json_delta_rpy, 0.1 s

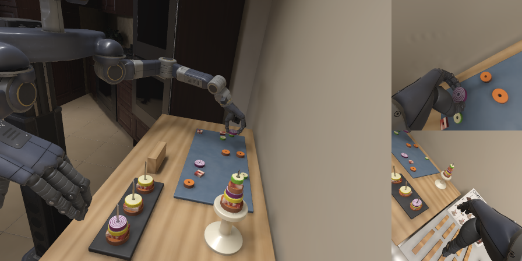R 442 -432 273, -1 1 -100, 88 48 0, 96, tips 15 -12 123, 21 106 124, 4 106 125, -13 107 122, -28 104 102. L 620 413 98, 0 0 -100, -95 -32 0, 34, tips 15 -21 124, 24 -70 125, 7 -70 125, -10 -40 59, -21 -41 54. Base. Camera 717 -625 542, -24 88 -42, 94 32 12

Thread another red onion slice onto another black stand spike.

{"left": {"position": {"x": -7.4, "y": -21.3, "z": 5.3}, "grip": 0.20}}
